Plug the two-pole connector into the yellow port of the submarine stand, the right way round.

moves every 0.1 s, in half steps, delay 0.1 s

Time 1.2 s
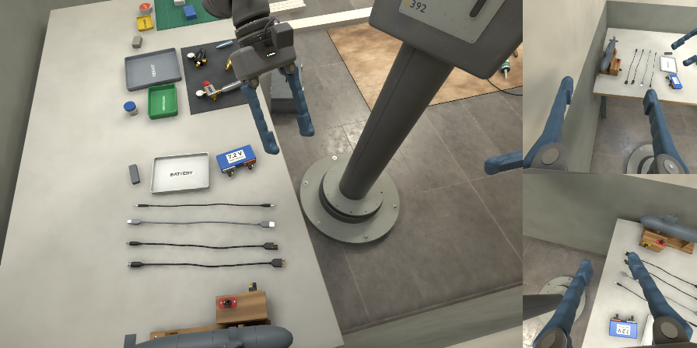C561 R510616323531577444423485437059e477605434 L581589284418551473476511596124e717559310

R463592433519464526500
R466588439519464526489
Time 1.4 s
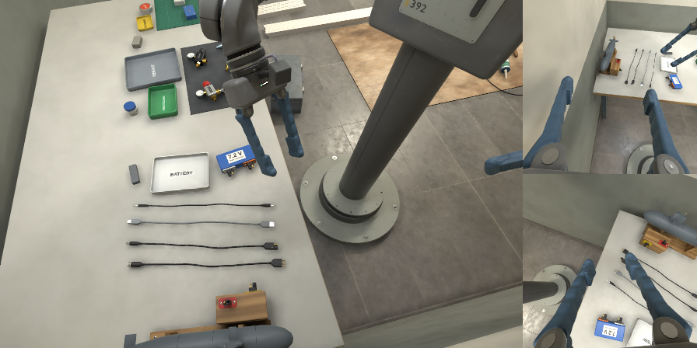C561 R508622319531581450429484431054e478603428 L581589284418551473476511596124e717559310

R470584443520464525500
R471580448521464526490
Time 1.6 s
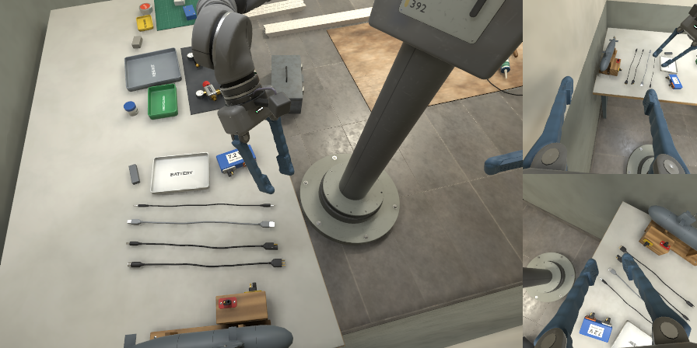C561 R505631313530586460441484421038e480599421 L581589284418551473476511596124e717559310

R472578452521464526500
R472576455520464528492
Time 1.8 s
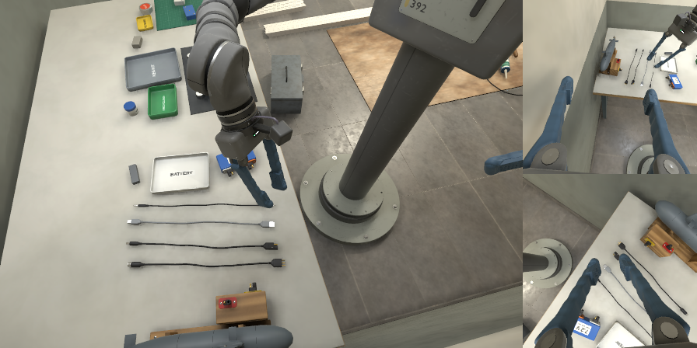C561 R503636309528590466448485416034e482596413 L581589284418551473476511596124e717559310

R475576458519462526500
R478576461519462526500
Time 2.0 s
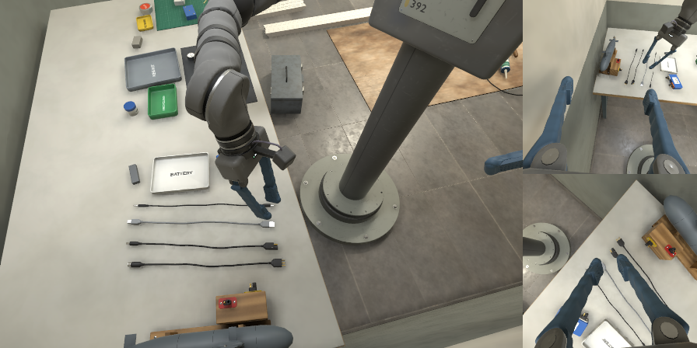C561 R500644305524594476461487409026e486593405 L581589284418551473476511596124e717559310

R479576465520464525500
R480576469521464526500
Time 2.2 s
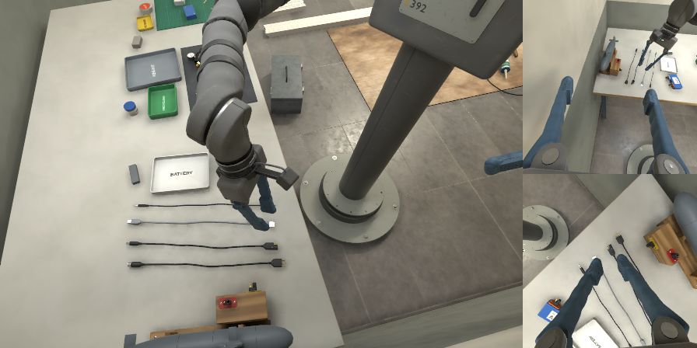C561 R499650302520597484472490404026e490591398 L581589284418551473476511596124e717559310

R481580474520464528500
R484582477519462526500
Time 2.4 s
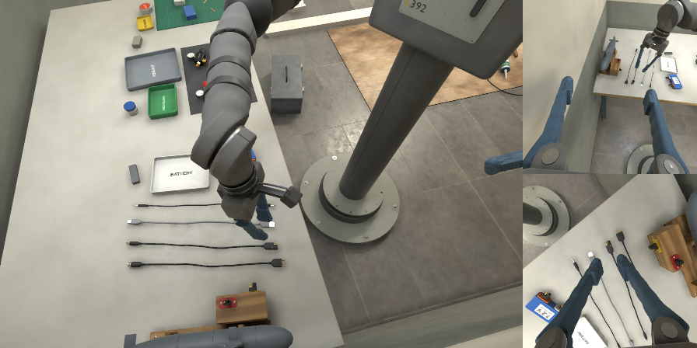C561 R498655301516598490480493402026e497590390 L581589284419551473476511596124e717559310

R488578481516468523500
R492568488512478516500
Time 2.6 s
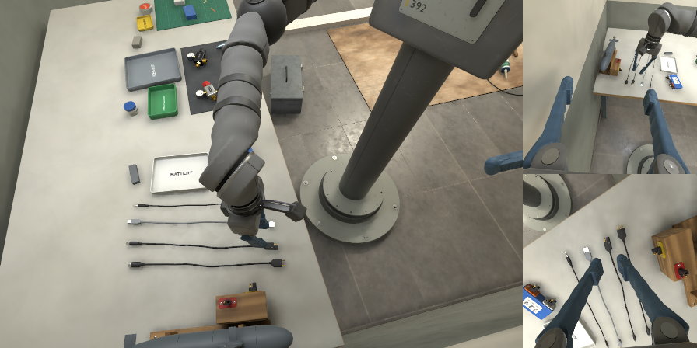C561 R496662299510599496491497400026e504590383 L581589284418551473476511596124e717559310

R496550493507488510500
hold
